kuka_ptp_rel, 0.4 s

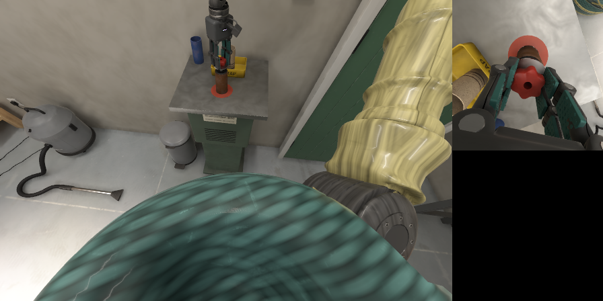R joints 128 49 55 108 111 79 -144, 708 -255 1026, 0 -1 -100, -24 97 -1, 37. Torso joints 581. Base. Head -23 60. Camera 112 -27 1412, 46 -19 -87, -39 -92 0

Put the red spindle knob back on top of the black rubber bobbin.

PTP_REL {A1 -0.07, A2 0.03, A3 -0.06, A4 0.15, A5 -0.12, A6 -0.14, A7 0.11}
GRIP(0.4)
